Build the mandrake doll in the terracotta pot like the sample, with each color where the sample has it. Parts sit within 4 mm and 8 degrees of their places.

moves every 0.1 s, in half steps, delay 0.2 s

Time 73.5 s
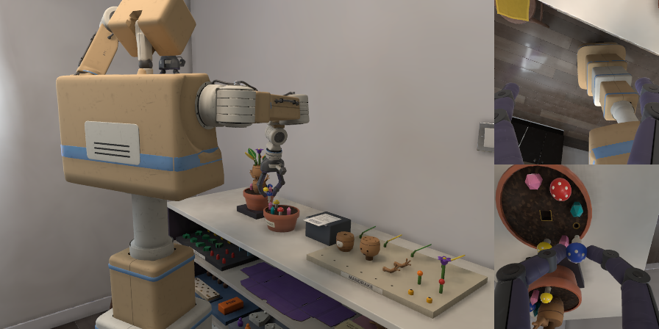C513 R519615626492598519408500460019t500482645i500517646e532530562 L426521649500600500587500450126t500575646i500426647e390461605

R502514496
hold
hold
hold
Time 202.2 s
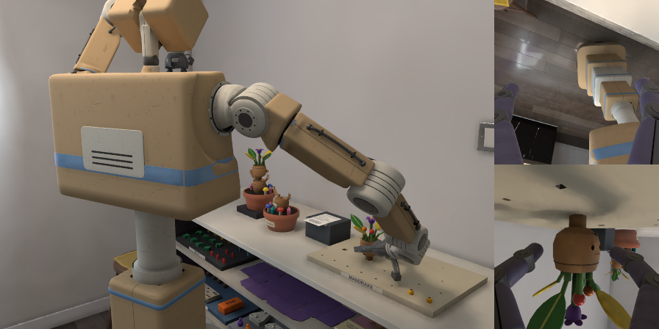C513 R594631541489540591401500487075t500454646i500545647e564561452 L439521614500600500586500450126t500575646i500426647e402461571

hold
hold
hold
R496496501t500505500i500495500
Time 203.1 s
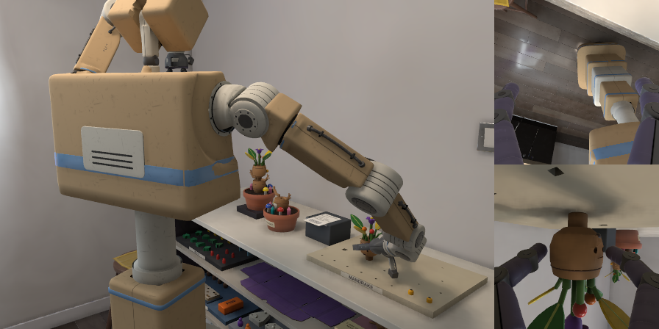C513 R593632544488541591401500487063t500460646i500540647e565561454 L439521613500600500586500450126t500575646i500426647e402461571

Rt500505500i500495500
Rt500501500i500499500
Rt500508499i500487498
Rt500516496i500475493
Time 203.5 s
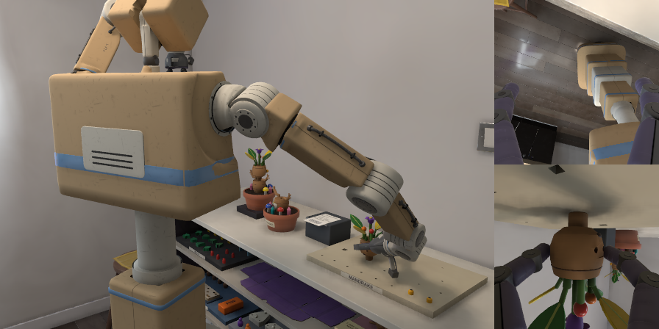C513 R593631544488541591401500487056t500464646i500537647e565561454 L439521613500600500586500450126t500575646i500426647e402461571

Rt500523493i500466489
Rt500523494i500468490
R497490500t500524494i500467490
R496484498
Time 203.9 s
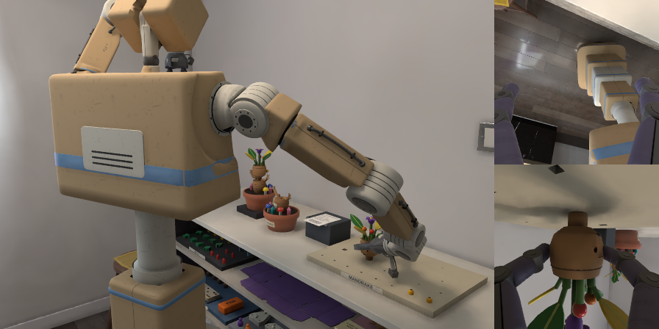C513 R593631544488541591401500487053t500465646i500535646e565561454 L439521613500600500586500450126t500575646i500426647e402461571

R496476498i500466490
R496468498
R496450501
R491432509e518454477
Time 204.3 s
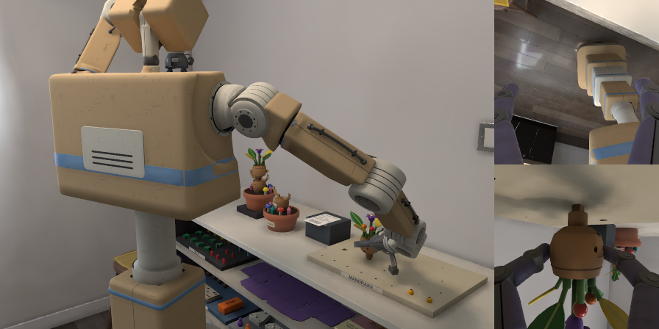C513 R593628544488541591401500487053t500465646i500535646e565560453 L439521613500600500586500450126t500575646i500426647e402461571

R478428525500502500500e517456483
R465430544e513466491
R449442563502504499500e508486504
R442458573502506499500
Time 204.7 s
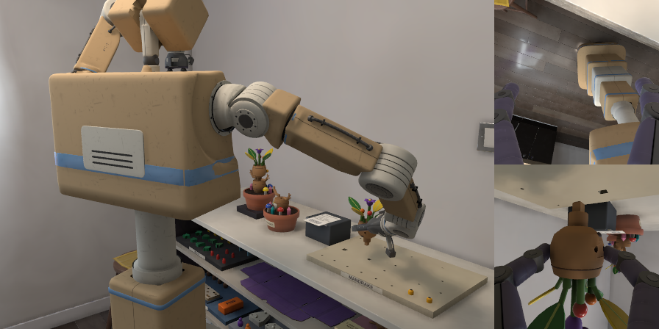C513 R590614549489541591401500488053t500466646i500535646e569550447 L439521613500600500586500450126t500575646i500426647e402461571

R436466579500508500500
R437470581500508500500
R437472581500508500500
R434470583501508502500
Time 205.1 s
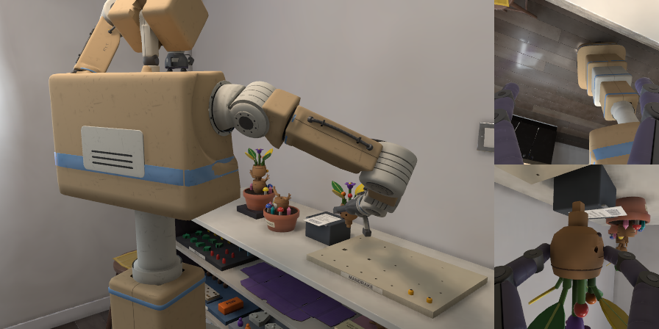C513 R579608563494541591400500493053t500466646i500535646e570551450 L439521614500600500586500450126t500575646i500426647e402461571

R436472579500506500500
R436472582502506499500
R436472582502508499500
R436472582500508500500
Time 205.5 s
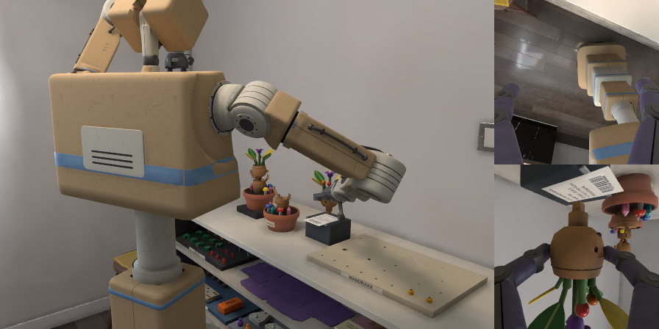C513 R565602583499541591400500499053t500466646i500535646e567558464 L439521613500600500586500450126t500575646i500426647e402461571

R435472581500508500500
R436472579500508500500e471516587
R438472578500508500500e466512587
R436472582502508499500e457510592
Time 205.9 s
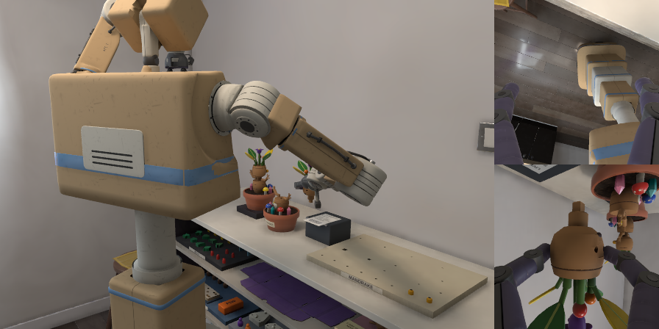C513 R554598598503540591400500504053t500466646i500535646e563563476 L439521614500600500586500450126t500575646i500426647e402461571

R437476581502508499500e450508592
R436478579500508500500e446502590
R443488572500506500500
R453502558
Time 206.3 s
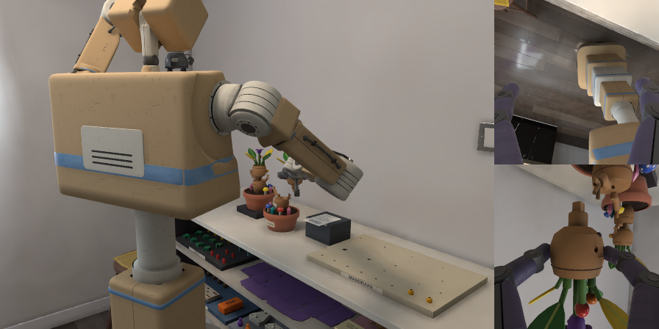C513 R539593618509540591401500510053t500466646i500535646e552565499 L439521614500600500586500450126t500575646i500426647e402461571

R469522536
R486536515
R496538501
R500528497
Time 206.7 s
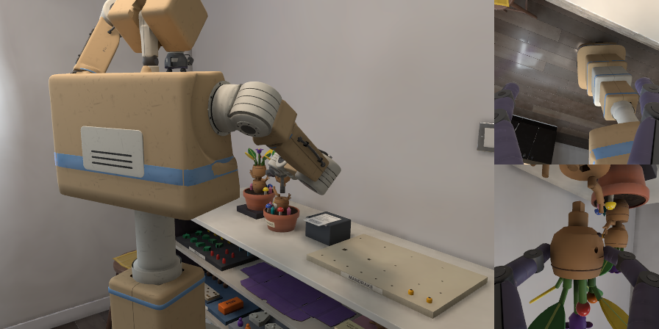C513 R533596627511540591401500511053t500466646i500535646e545565507 L438521614500600500586500450126t500575646i500426647e402461571

R500514497
hold
hold
hold
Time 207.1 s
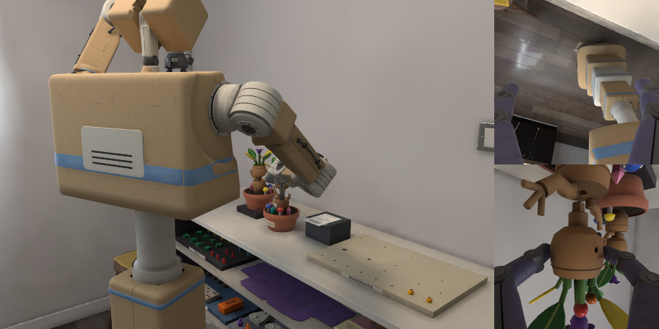C513 R533601627510540591401500511053t500466646i500535646e542567508 L439521614500600500586500450126t500575646i500426647e402461571

R499496496
hold
R495496493
R493496490498498501500
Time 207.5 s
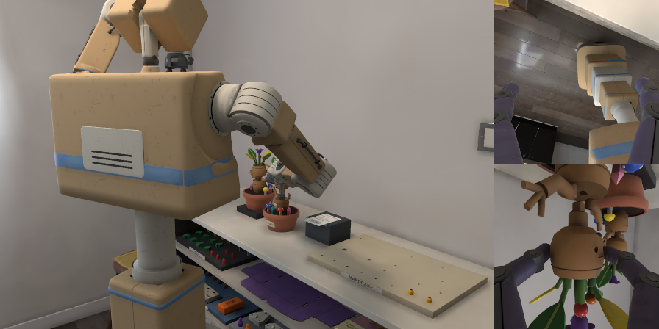C513 R533601627510540591401500511053t500466646i500535646e542567508 L439521614500600500586500450126t500575646i500426647e402461571

R493496490
hold
hold
R500496497
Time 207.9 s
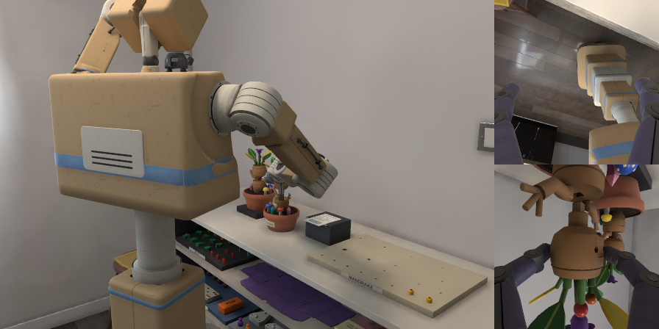C513 R532601626509541591401500510053t500466646i500535646e543567507 L439521614500600500586500450126t500575646i500426647e402461571

hold
hold
R500496497
hold
R500496497
R500496497
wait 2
R499500498
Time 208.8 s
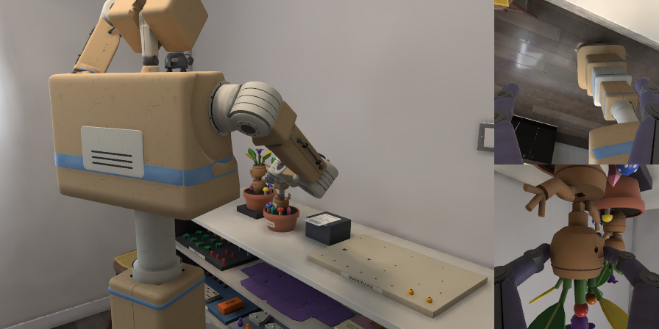C513 R532601626509541591401500510053t500466646i500535646e543567507 L439521614500600500586500450126t500575646i500426647e402461571

R499504498
R498506497
R498504497
R498502497
R499502498
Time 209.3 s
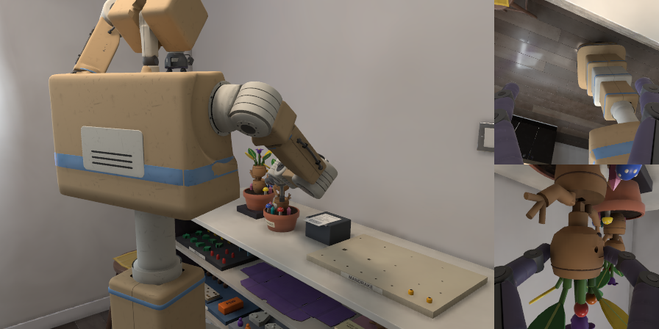C513 R532603626509541591401500510053t500466646i500535646e543568507 L439521614500600500586500450126t500575646i500426647e402461571

hold
R499500498
R498500497
R498504497
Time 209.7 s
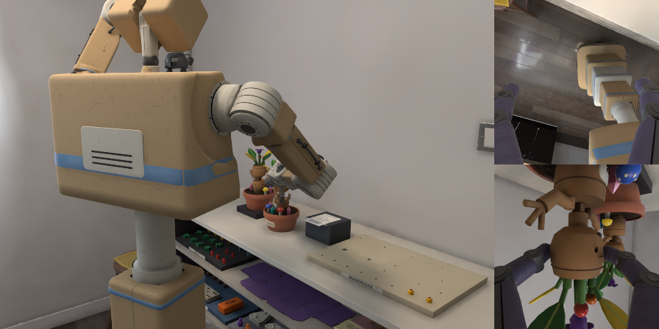C513 R532604626509541591401500510053t500466646i500535646e542568507 L439521614500600500586500450126t500575646i500426647e402461571

R499506498
R499508498
R498504497
R499500496
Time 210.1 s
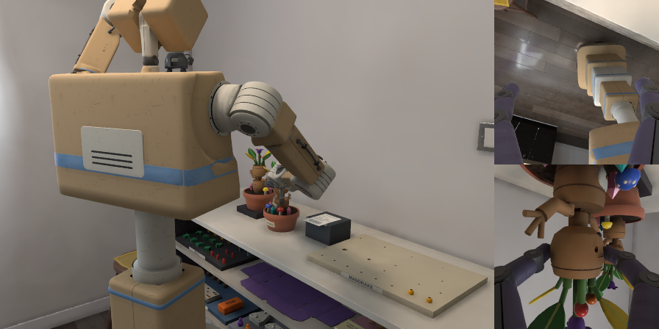C513 R532606626509541591401500510053t500466646i500535646e541568507 L439521614500600500586500450126t500575646i500426647e402461571

R500498497
hold
hold
R499496496t500515497i500477495
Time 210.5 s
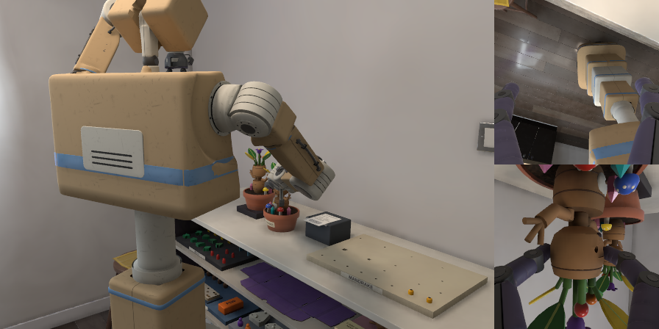C513 R532606626509541591401500510053t500466646i500535646e541569507 L439521614500600500586500450126t500575646i500426647e402461571

Rt500504499i500494499
Rt500499500i500501500
Rt500497500i500503500
Rt500493500i500506500
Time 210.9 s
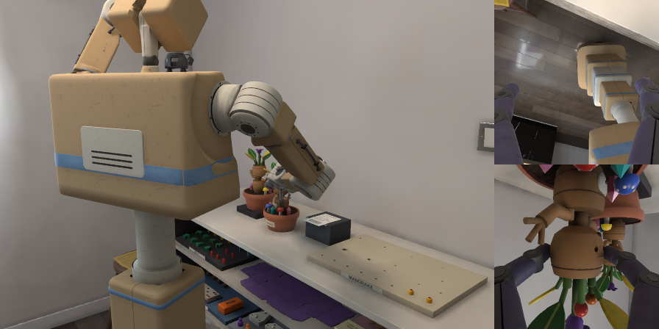C513 R532606626509541591401500510056t500464646i500537646e541569507 L439521614500600500586500450126t500575646i500426647e402461571

R498496494t500490500i500508500
R497496475t500493500i500506500
R495494455t500497500i500503500
R492492430
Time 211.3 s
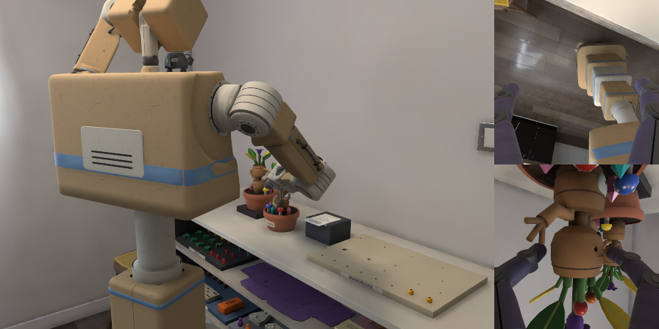C513 R532606625510541591401500511070t500456646i500543647e541569507 L439521614500600500586500450126t500575646i500426647e402461571

R491490418
R493492431
R496496456
R497498478
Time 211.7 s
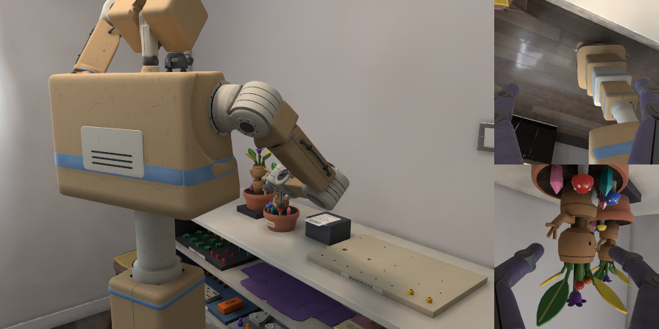C513 R531605611510541591401500511073t500455646i500544647e548572496 L439521613500600500586500450126t500575646i500426647e402461571

hold
hold
hold
hold
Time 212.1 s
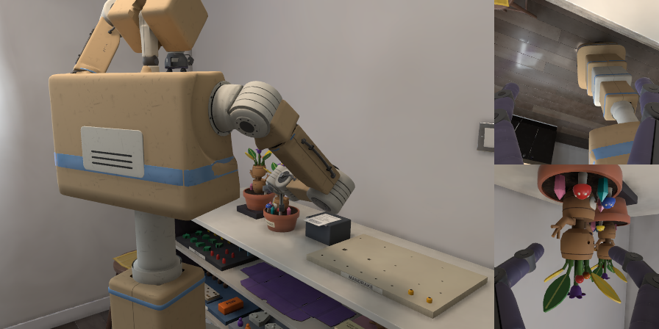C513 R530605607509541591401500510073t500455646i500544647e550572491 L439521614500600500586500450126t500575646i500426647e402461571

hold
R497496500
R497498500
R497498500
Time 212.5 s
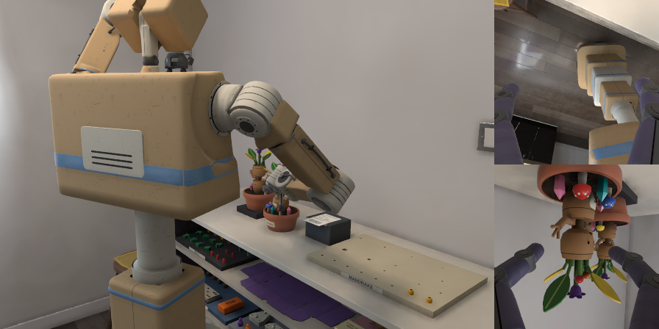C513 R530605607509541591401500510073t500455646i500544647e550572491 L439521614500600500586500450126t500575646i500426647e402461571

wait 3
Rt500499501i500501501
Rt500492502i500509502
Rt500482502i500519502
Rt500478501i500525500
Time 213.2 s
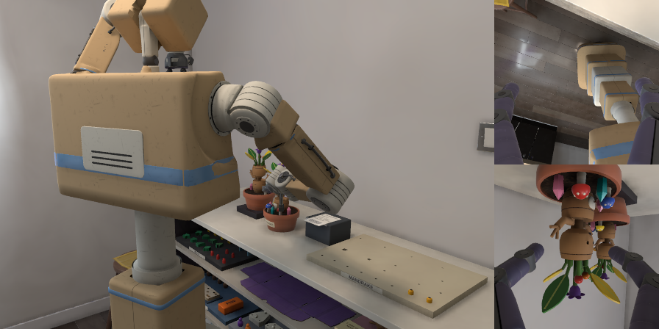C513 R530605607509541591401500510075t500454646i500545647e550573491 L439521614500600500586500450126t500575646i500426647e402461571

Rt500481499i500521498
Rt500488498
Rt500493498
Rt500498499
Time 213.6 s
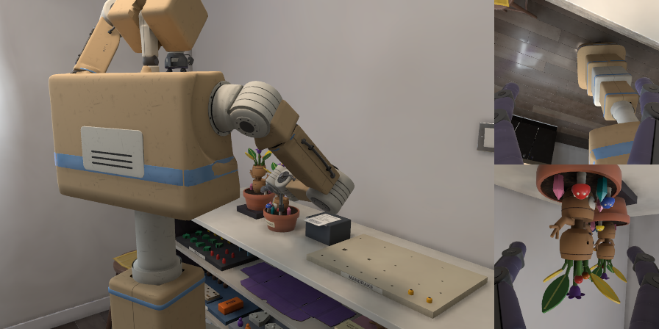C513 R530605607509541591401500510122t500431648i500570648e550573491 L439521614500600500586500450126t500575646i500426647e402461571

hold
R505498489t500512500i500488500
R513500474t500512500
R532506448494500502500t500511499i500490499
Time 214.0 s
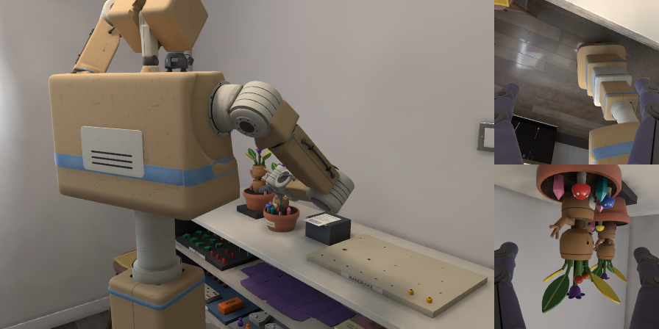C513 R530605607509541591401500510126t500426646i500574647e550572491 L439521614500600500586500450126t500575646i500426647e402461571

R553512419486502505500t500507499i500491499e550474435
R565516398479502508500t500506500i500489500e561458423
R571516389470504509500t500505500i500489500
R572518388465504510500t500506500i500488500
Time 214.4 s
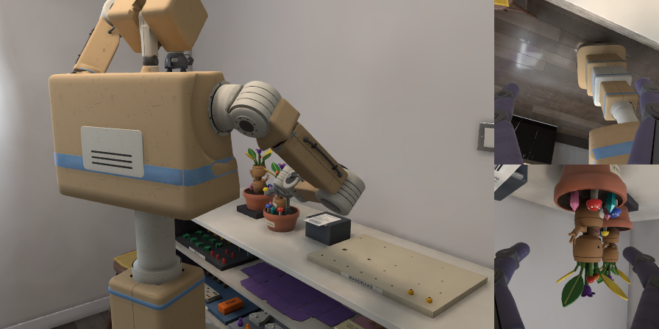C513 R539607594509547588401498511100t500441646i500558647e559568478 L439521614500600500586500450126t500575646i500426647e402461571

R575516388462506512500t500507500i500489496
R576518385461506511500t500508500i500488491
R576518385461506511500t500508500i500487485
R576518385459506512500t500508497i500489488
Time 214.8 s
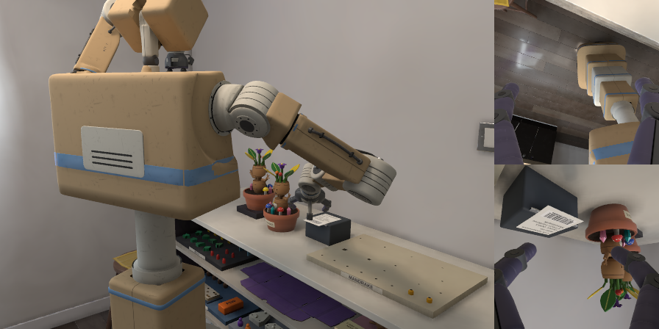C513 R552611574508564576401494515081t500448646i500545646e567559467 L439521613500600500586500450126t500575646i500426647e402461571

R574518386458508510500t500508493i500490492
R575516388460508509500t500508490i500490497
R576518385460510509500t500512487i500488499
R572518388461510508500t500510491i500493500
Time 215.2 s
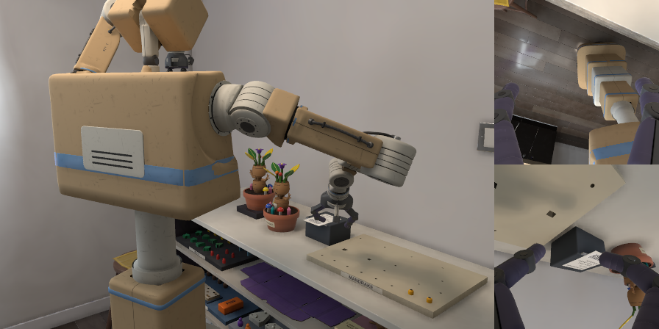C513 R568616550506583555403492521055t500458643i500530631e572546457 L439521613500600500586500450126t500575646i500426647e402461571

R574518386460510506500t500508494i500495500
R574518389460508506500t500505498i500497500
R572518390460508506500t500505500i500497500
R569522390465508505500t500505500
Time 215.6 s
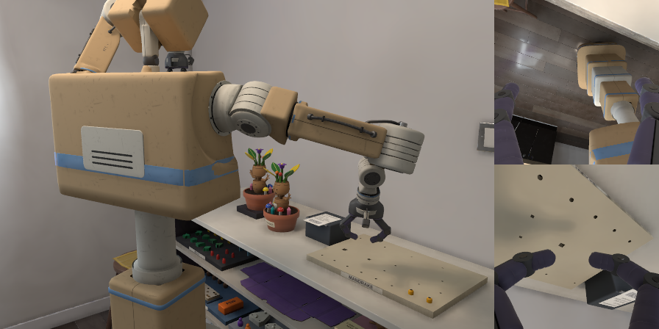C513 R584621525504595531405494530032t500471630i500520630e574540452 L439521613500600500586500450126t500575646i500426647e402461571

R569526393469508505500t500506500
R557536411477506502500t500505500
R538550436487504499500t500504500
R521552461493502497500t500500499i500498499
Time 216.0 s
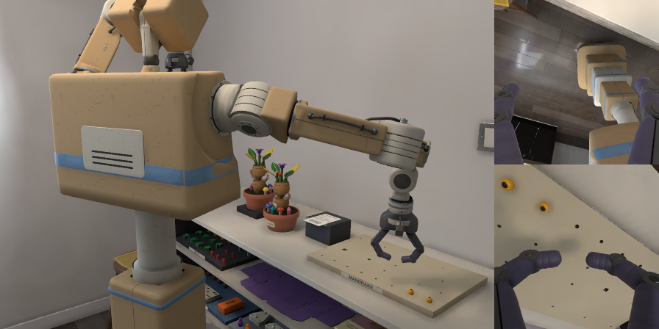C513 R599626502500600506407498536023t500478630i500517630e574539454 L439521613500600500586500450126t500575646i500426647e402461571

R507538483t500503498i500493497
R499522496t500501499i500498499
R497508500t500505499i500495498
Rt500500502i500504502
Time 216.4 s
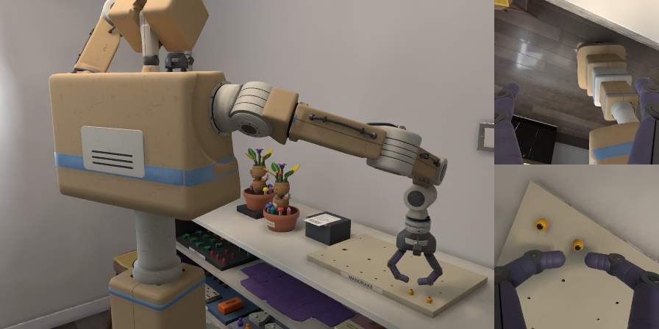C513 R605637492500600500408500538015t500482629i500513629e574543457 L439521613500600500586500450126t500575646i500426647e402461571

hold
hold
hold
R496496501
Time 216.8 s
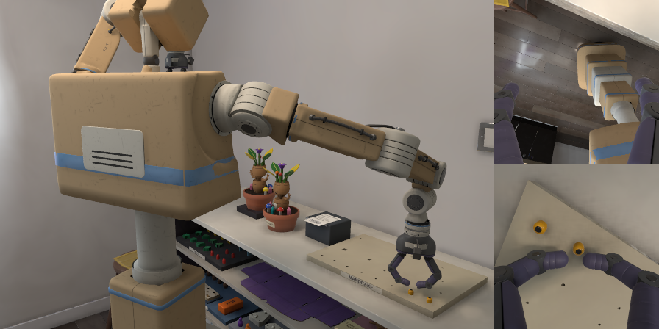C513 R606638492500600500408500538016t500483630i500515630e573543457 L439521613500600500586500450126t500575646i500426647e402461571

hold
R496496501
hold
hold
hold
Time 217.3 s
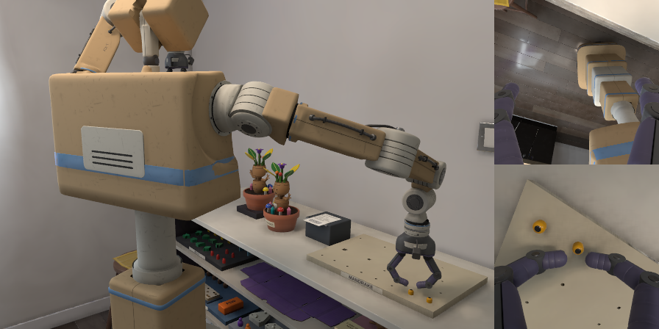C513 R605638493500600500408500538018t500482630i500517630e574543457 L439521613500600500586500450126t500575646i500426647e402461571

R496508501
R496520501
R494524499
R494518499
R496508498
hold
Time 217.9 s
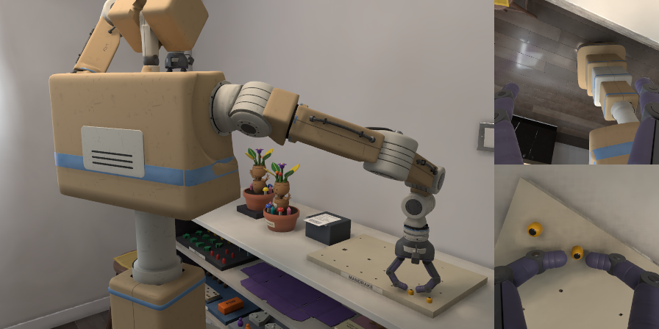C513 R605642493500600500408500538018t500482630i500517630e573546459 L439521613500600500586500450126t500575646i500426647e402461571

hold
Rt500506500i500495500
hold
Ri500495500
